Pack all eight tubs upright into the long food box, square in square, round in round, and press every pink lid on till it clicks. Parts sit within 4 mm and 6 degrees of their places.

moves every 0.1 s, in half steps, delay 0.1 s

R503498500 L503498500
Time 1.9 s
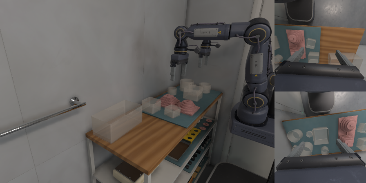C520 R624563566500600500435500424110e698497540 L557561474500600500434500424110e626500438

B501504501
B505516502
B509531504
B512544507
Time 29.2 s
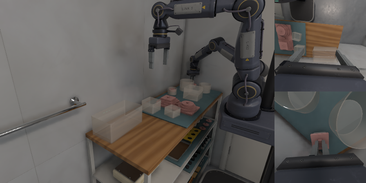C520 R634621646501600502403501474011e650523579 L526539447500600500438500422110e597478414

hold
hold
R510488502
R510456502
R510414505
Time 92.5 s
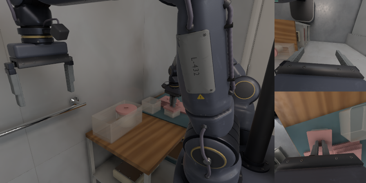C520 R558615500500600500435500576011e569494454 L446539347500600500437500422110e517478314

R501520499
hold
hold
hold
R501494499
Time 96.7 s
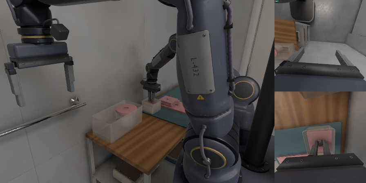C520 R525614517500600501424500565016e553512458 L446539348500600500437500422110e517478314

R501492499
R501498499
hold
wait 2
R519478512
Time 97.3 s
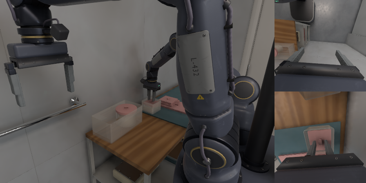C520 R525612517500600501424500565028e553510458 L446539348500600500437500422110e517478314

R540462529500498500500
R564466550
R582484564499498501500
R591500571499498501500
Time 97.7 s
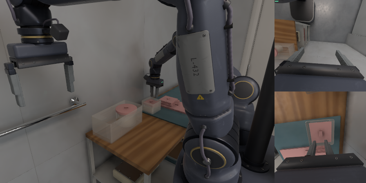C520 R532607523500600501424500565028e558508460 L446539347500600500437500422110e517478314

R593508573500496500500
R586514565
R579518561500498500500
R559524544
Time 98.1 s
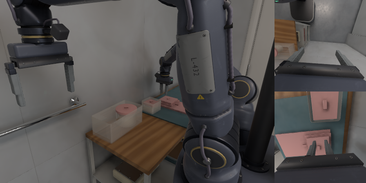C520 R550608538500600500422500563028e567512471 L446539348500600500437500422110e517478314

R535524527
R515516511
R506502503
R501498499
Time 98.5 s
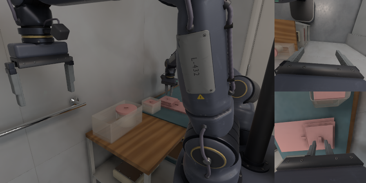C520 R559613545500600500422500563028e571517476 L446539348500600500437500422110e517478314

hold
R501500499
R501512499
R501526499
R500534497
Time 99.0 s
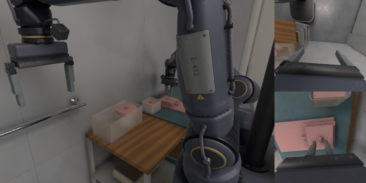C520 R559614545500600500422500563028e571517477 L446539348500600500437500422110e517478314

R500528497
R501518499
R501508499
hold
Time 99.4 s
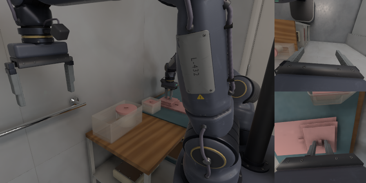C520 R559620545500600500422500563028e570521478 L446539348500600500437500422110e517478314

hold
R501498499500500500472
hold
hold
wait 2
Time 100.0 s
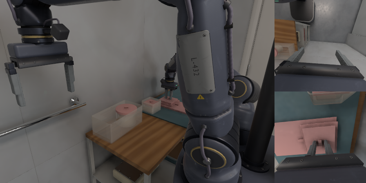C520 R559620545500600500422500563020e570521478 L446539348500600500437500422110e517478314

hold
hold
hold
R499472493
R495446486
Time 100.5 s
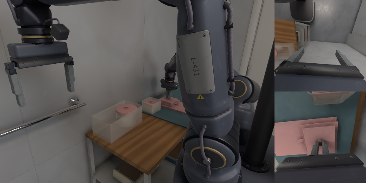C520 R559620544500600500422500563011e570521478 L446539348500600500437500422110e517478314

R485428468e491448463
R476430449
R464436430500502500500
R460452420500504500500
